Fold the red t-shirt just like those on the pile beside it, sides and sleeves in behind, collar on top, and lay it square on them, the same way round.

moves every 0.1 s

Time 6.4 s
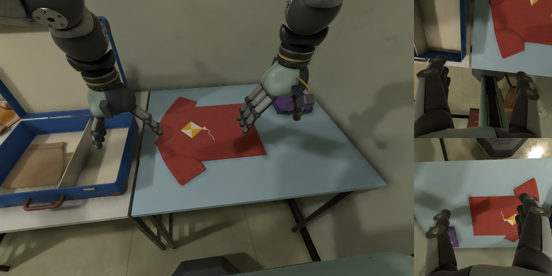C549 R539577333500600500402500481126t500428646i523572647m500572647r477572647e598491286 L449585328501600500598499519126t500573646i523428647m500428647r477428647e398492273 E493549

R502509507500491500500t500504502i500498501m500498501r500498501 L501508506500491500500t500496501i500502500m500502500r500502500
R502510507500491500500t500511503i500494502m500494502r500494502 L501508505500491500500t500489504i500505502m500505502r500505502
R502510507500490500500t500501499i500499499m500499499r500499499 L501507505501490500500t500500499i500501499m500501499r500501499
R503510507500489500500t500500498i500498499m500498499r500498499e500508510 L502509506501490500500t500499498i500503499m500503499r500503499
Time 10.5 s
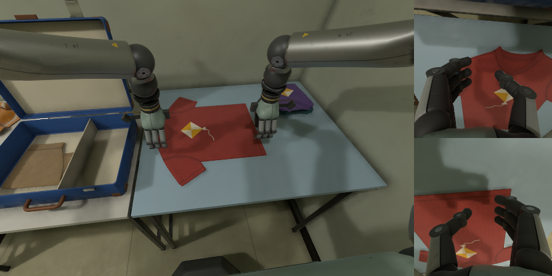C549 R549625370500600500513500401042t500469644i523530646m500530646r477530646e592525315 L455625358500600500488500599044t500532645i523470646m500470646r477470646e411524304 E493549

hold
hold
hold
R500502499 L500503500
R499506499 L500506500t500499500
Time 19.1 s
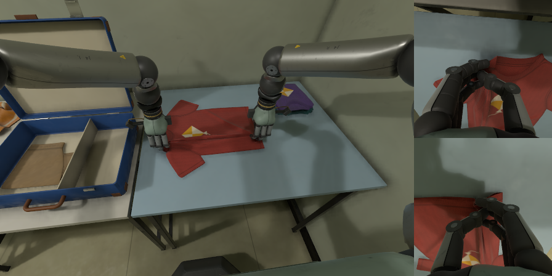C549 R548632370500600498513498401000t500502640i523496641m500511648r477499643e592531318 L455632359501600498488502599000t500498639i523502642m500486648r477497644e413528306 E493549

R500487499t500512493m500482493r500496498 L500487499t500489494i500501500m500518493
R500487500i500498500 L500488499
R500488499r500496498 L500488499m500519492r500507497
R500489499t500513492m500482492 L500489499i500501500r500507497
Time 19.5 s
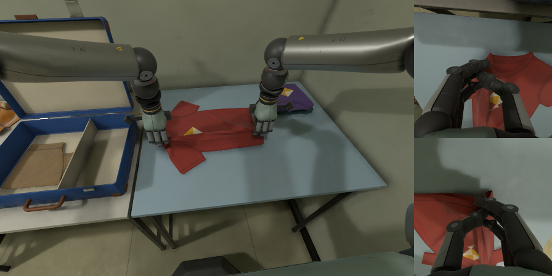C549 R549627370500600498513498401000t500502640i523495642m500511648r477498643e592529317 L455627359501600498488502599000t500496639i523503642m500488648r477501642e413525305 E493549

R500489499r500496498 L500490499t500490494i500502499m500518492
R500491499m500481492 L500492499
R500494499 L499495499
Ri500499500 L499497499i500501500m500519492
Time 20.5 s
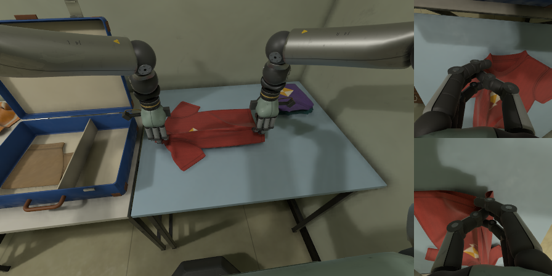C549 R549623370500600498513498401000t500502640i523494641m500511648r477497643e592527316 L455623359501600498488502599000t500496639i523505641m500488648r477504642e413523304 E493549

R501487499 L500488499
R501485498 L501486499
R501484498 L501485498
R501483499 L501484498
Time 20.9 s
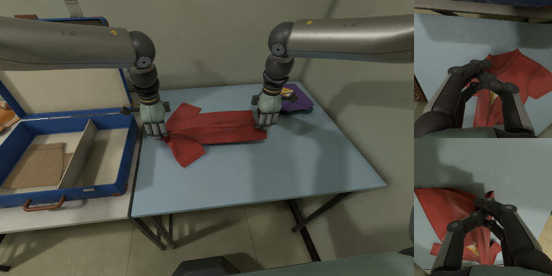C549 R549617370500600498513498401000t500502640i523494641m500511648r477497643e593524315 L456617359501600498488502599000t500496639i523505641m500488648r477504642e413520303 E493549

R501483499 L501483498t500489494
R501482498 L501482498
R501481498 L501481499
R501480498e495487496 L501481498t500489493i500501500m500520492r500502500
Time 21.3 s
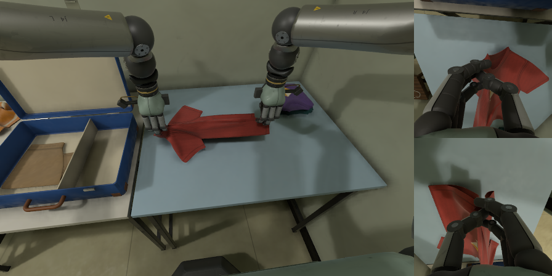C549 R550610370500600498513498401000t500502640i523494641m500511648r477497643e593521313 L457609358501600498488502599000t500496640i523505641m500487649r477504642e413516301 E493549

R502480498e493482495 L502481498r500503500
R502480497e494484495 L502480497
R502480497e496488495 L501480497i500501500r500503499
R502480497e497491496 L501481497t500488493m500521492
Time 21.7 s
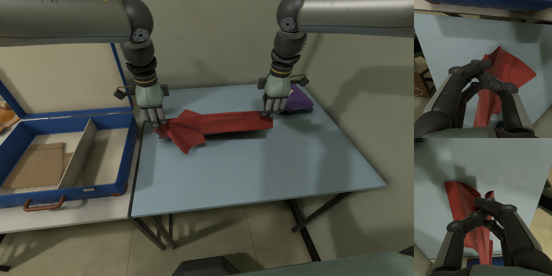C549 R551601369500600498513498401000t500502640i523494641m500511648r477497643e592513310 L458601358501600498488502599000t500496640i523506641m500487649r477505642e414512299 E493549

R502480496e497489496 L502480496e507487495
R502480495e496485494 L502480495e509483493
R503480494e496485492 L502480493500499501500i500501500m500521491r500503499e509484492
R503480492e498488493 L503480492t500487492e506488493
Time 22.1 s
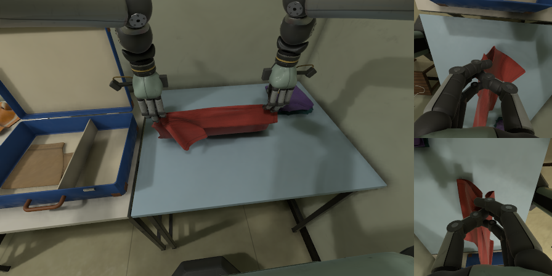C549 R552593368500600498513498401000t500502640i523494641m500511648r477497643e592507306 L459593356500600498488502599000t500496640i523507641m500488649r477505642e417505296 E493549

R503481492e500491494 L503481492500500500500m500522491e503491493
R503481492500501500500e499490493 L502482492i500501500
R502482491e498487491 L502483491r500503498
R502483490e497486490 L503483490t500487491e505487491
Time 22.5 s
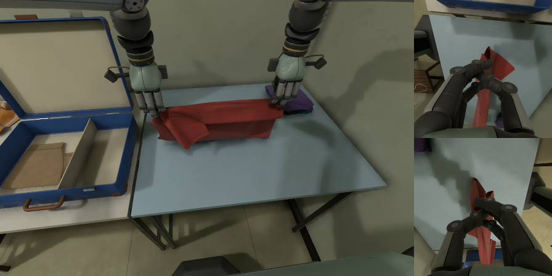C549 R554585364500600498512498401000t500502640i523494641m500511648r477497643e593502302 L460585353500600498488502599000t500496641i523508641m500488650r477506642e417500292 E493549

R503483490 L503483490e506485489
R503484490 L502484490e504489491
R503485490 L502486491
R502486491e497489491 L502487492
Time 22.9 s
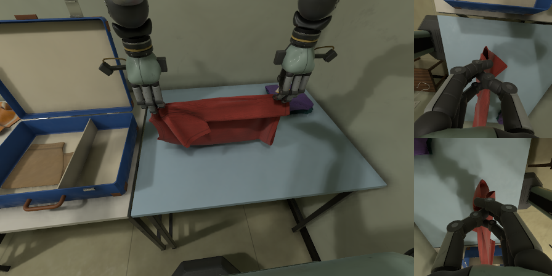C549 R555578361500600498512498401000t500502640i523494641m500511648r477497643e594498298 L462578349500600498488502599000t500496641i523508641m500488650r477506642e418495288 E493549

R502487492e495487490 L502487491
R502488491e498491493 L502488491
R501491493e500496496 L501491493
L500496496
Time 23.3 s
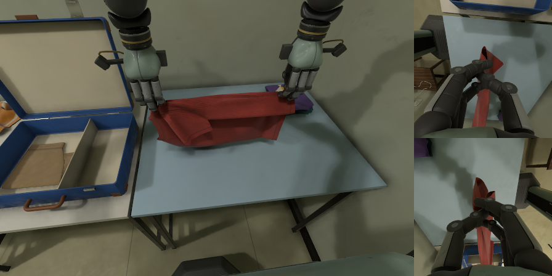C549 R556574358501600498512498401000t500502640i523494641m500511648r477497643e594494294 L463573346500600498488502599000t500496641i523508641m500488650r477506642e418492286 E493549

R500499499
hold
hold
hold
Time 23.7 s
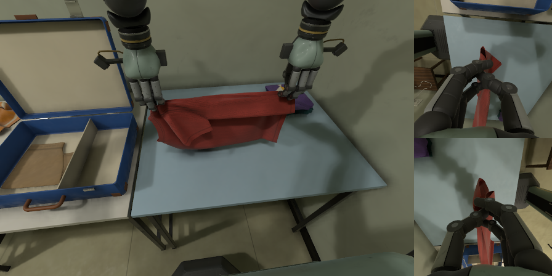C549 R556574358501600498512498401000t500502640i523494641m500511648r477497643e594494293 L463573346500600498488502599000t500496641i523508641m500488650r477506642e418492285 E493549

hold
hold
hold
hold
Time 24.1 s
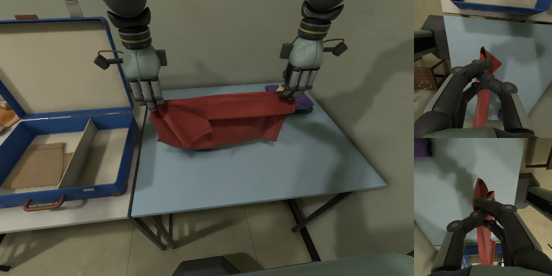C549 R556574358501600498512498401000t500502640i523494641m500511648r477497643e594494294 L463573346500600498488502599000t500496641i523508641m500488650r477506642e418492286 E493549

hold
hold
hold
hold
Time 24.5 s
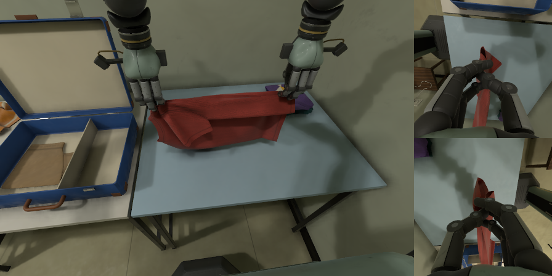C549 R556574358501600498512498401000t500502640i523494641m500511648r477497643e594494294 L463573346500600498488502599000t500496641i523508641m500488650r477506642e418492286 E493549

hold
hold
hold
hold
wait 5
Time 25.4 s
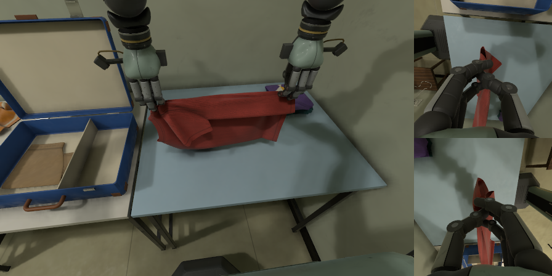C549 R556574358501600498512498401000t500502640i523494641m500511648r477497643e594494294 L463573346500600498488502599000t500496641i523508641m500488650r477506642e418492286 E493549

R501493495 L500494495e503494495
R502487491 L502488491e505488489
R502484487 L503484487e504489488
R503483486 L503484486
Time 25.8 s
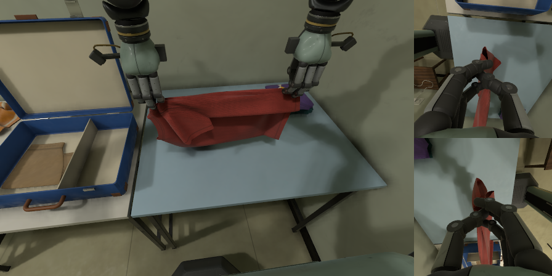C549 R557568354501600498512498401000t500502640i523494641m500511648r477497643e595492291 L464568342500600498488502599000t500496641i523508641m500488650r477507642e419488282 E493549

R503484486 L502484487
R503483486e499489487 L502483486
R503483485e497486484 L503483484
R503483483e499489484 L503483483
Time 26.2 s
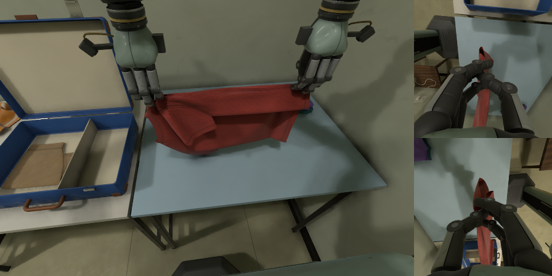C549 R559561348501600498512498401000t500502640i523494641m500511648r477497643e596487284 L466561336500600498488502599000t500496641i523508641m500488650r477507642e418484277 E493549

R503483482e502493486 L503484482e502490486
R504484482e503494487 L504484482e504487482
R504486481e504495487 L504486481e502489484
R504487480e504495485 L504488480
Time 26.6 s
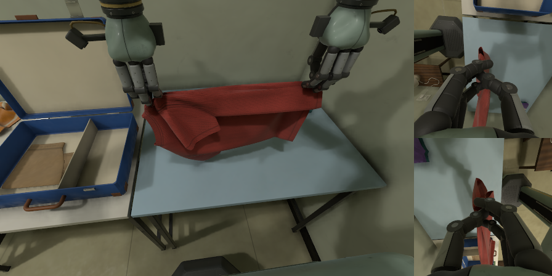C549 R561555340501600498512498401000t500502640i523494641m500511648r477497643e598485277 L468555329500600498488502599000t500496641i523508641m500488650r477507642e419480270 E493549

R504489480e504495484 L504490480
R504492478e505496483 L504492479
R504495478e507497483 L504494478
R504497480e507499485 L504497478
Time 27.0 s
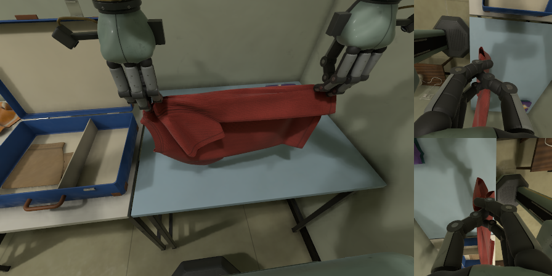C549 R563552332501600498512498401000t500502640i523494641m500511648r477497643e601483269 L470552320500600498488502599000t500496641i523508641m500488650r477507642e416478265 E493549

R502498485e505500491 L504499478
Re502500497 L504499480
R499499498 L502499487
R500500499499500500500 Lr500502499
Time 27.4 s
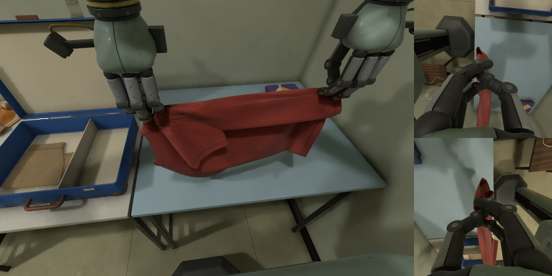C549 R564552329501600498512498401000t500502640i523494641m500511648r477497643e603483266 L471552313500600498488502599000t500496641i523508641m500488650r477507642e413478263 E493549

hold
hold
hold
hold
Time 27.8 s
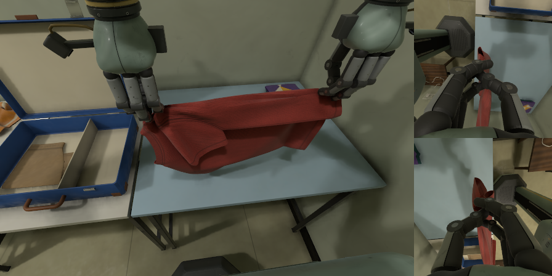C549 R564552329501600497512497401000t500502640i523494641m500511648r477497643e603483266 L471552313500600498488502599000t500496641i523508641m500488650r477507642e413478263 E493549

hold
R499499499
hold
hold
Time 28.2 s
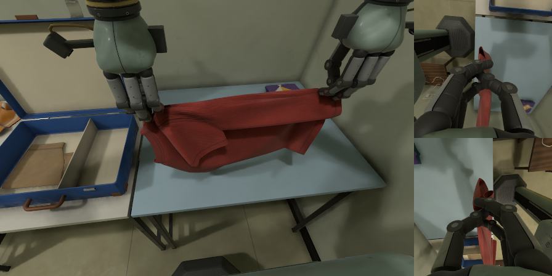C549 R564552329501600497512497401000t500502640i523494641m500511648r477497643e602483266 L471552313500600498488502599000t500496641i523508641m500488650r477507642e413478263 E493549

hold
hold
hold
hold
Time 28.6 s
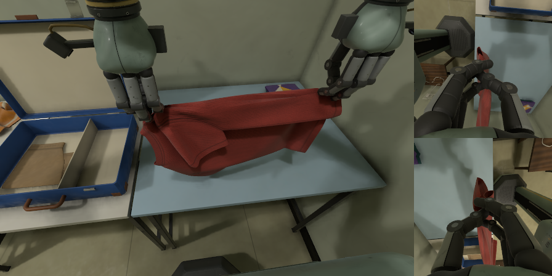C549 R564552329501600497512497401000t500502640i523494641m500511648r477497643e602483266 L471552313500600498488502599000t500496641i523508641m500488650r477507642e413478263 E493549

hold
hold
hold
hold
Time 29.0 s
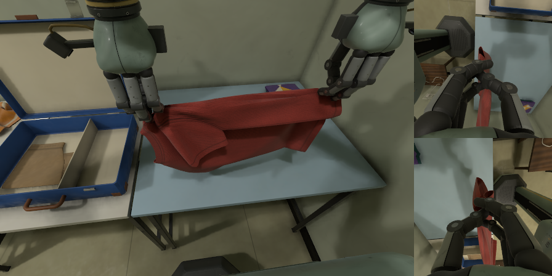C549 R564552329501600497512497401000t500502640i523494641m500511648r477497643e602483266 L471552313500600498488502599000t500496641i523508641m500488650r477507642e413478263 E493549

hold
hold
hold
hold
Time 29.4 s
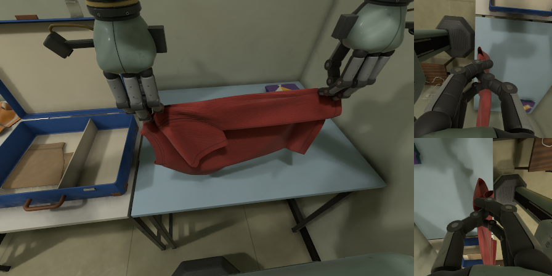C549 R564552329501600497512497401000t500502640i523494641m500511648r477497643e602483266 L471552313500600498488502599000t500496641i523508641m500488650r477507642e413478263 E493549

hold
hold
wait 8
L499500499
hold
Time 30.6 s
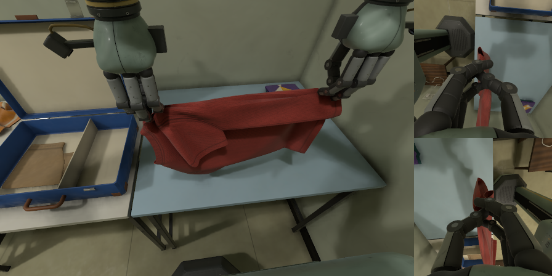C549 R564552329501600497512497401000t500502640i523494641m500511648r477497643e602483266 L471552313500600498488502599000t500496641i523508641m500488650r477507642e413478263 E493549

Re503497502 Le497497504
R499500499e506495504 L499500498e495494507
Re507493505 Le494492508
Re507492505 Le495491509
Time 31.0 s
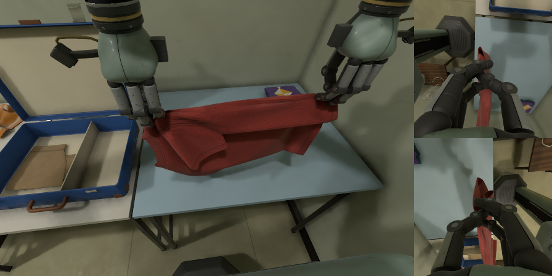C549 R564556329501600497512497401000t500502640i523494641m500511648r477497643e604485268 L471556313500600498488502599000t500496641i523508641m500488650r477507642e411479265 E493549

Re508490506 Le495490509
Re508490506 Le494489510
Re508489507 Le495488510
Re507489507 Le495488510
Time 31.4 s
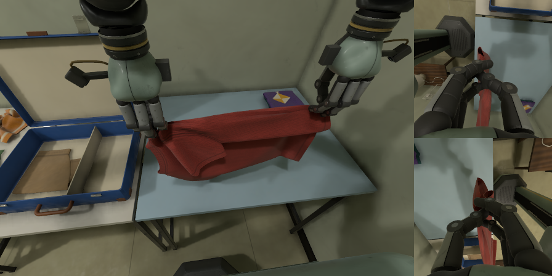C549 R564565329501600497512497401000t500502640i523494641m500511648r477497643e608488270 L471564313500600498488502599000t500496641i523508641m500488650r477507642e409482269 E493549

R499499498e507490506 Le496489510
Re506491506 L500499498e497490509
Re504491505 Le498491507
Re503492504 Le498492506
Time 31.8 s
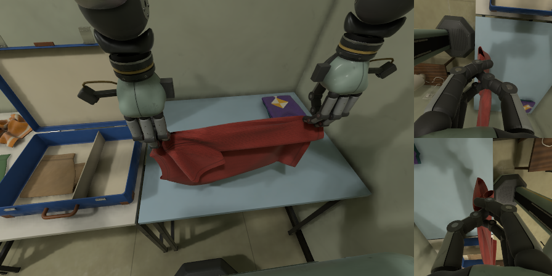C549 R564572329501600497512497401000t500502640i523494641m500511648r477497643e611492272 L472572313500600498488502599000t500496641i523508641m500488650r477507641e408485272 E493549

R499498498e502494504 Le499494505
Re501496503 L499498499
hold
L499499498
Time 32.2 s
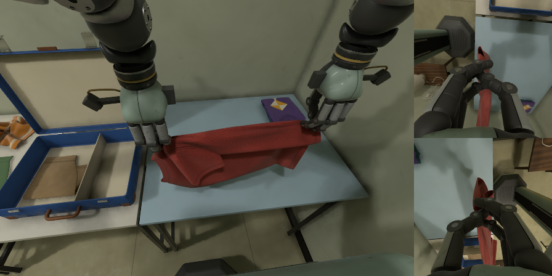C549 R564575329501600497512497401000t500502640i523494641m500511648r477497643e611493273 L471575313500600498488502599000t500496641i523508641m500488650r477507641e408486274 E493549

hold
hold
L499499499
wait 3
R501499495 L500500495
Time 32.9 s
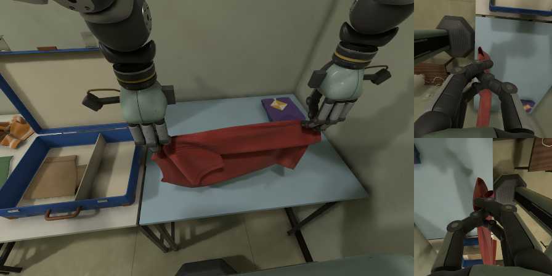C549 R564575329501600497512497401000t500502640i523494641m500511648r477497643e611493273 L471575313500600498488502599000t500496641i523508641m500488650r477507641e408486273 E493549

R501500490499500500500e506506501 L501500491499500499500
R502501487498500500500e507509503 L501500489498500499500
R502501486497500500500e506508502 L501501488497500500500
R502501485497500500500 L502502487497500500500
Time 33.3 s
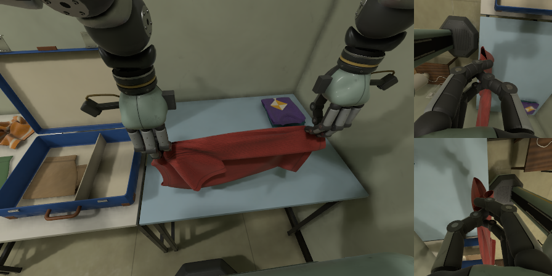C549 R565575323501600494512494401000t500502640i523494641m500511649r477497643e615496273 L472575308501600494488506599000t500496641i523508641m500487650r477507641e407487273 E493549

R503501484497500500500 L502502487497500499500
R503501483496500499500 L502502486497500499500
R502502482496500499500 L501502485496500500500
R502502482497500499500 L501502485496500500500
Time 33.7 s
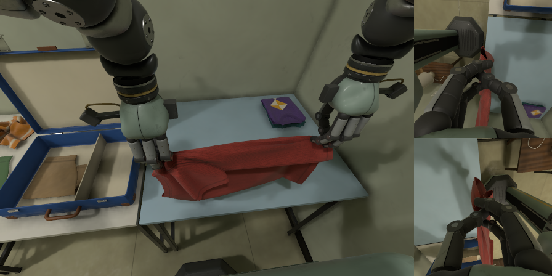C549 R566577316501599489512489401000t500502640i523494641m500511649r477497643e617497271 L474576303501599489488511599000t500496641i523508641m500487650r477507641e406488274 E493549

R503501483497500500500 L502501486497499499500
R503501484496500500500 L503501486497500499500
R503501484496500500500 L502502486497500499500m500523490
R502501484497500499500e502499495 L502502487497500500500
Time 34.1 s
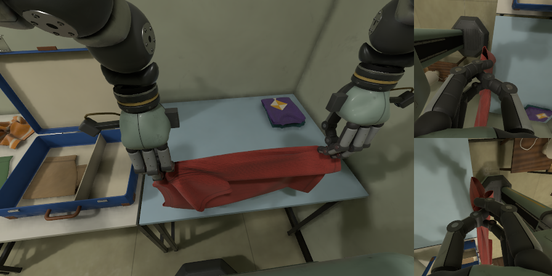C549 R568578309502599484512484402000t500502640i523494641m500512649r477497643e619499269 L475577297502599485488516598000t500496641i523508641m500487650r477507641e404489275 E493549

R502501485497500499500e501497494 L501502488497500500500
R502501487e501498495 L501501489497500499500
R501501489498500500500e501500497 L501500490
R500500493 L500500494499500500500
